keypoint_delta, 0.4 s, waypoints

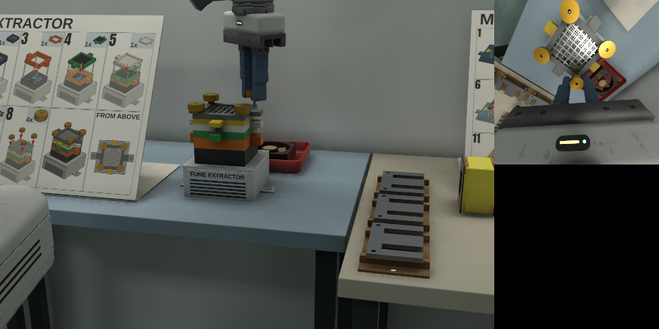R 8 190 1001, 0 100 0, -50 0 87, 23. Base. Camera 1141, 0 30 96, 100 1 0

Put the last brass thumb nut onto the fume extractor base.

R500508500479500517521500483 B500500500
